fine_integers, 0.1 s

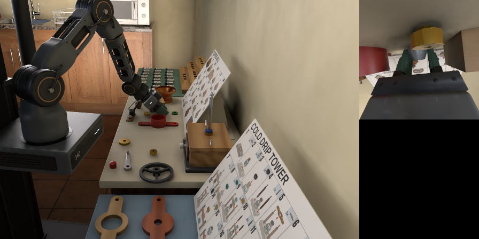R 384 392 24, 68 22 -70, -31 95 0, 36. Base. Camera 574 -840 547, -9 91 -41, 99 11 3
38352,39243,2421,-3746,23262,1557,3610,0,0,0

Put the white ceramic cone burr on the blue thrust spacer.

38458,39164,3408,-3748,23273,1564,0,7,1,2
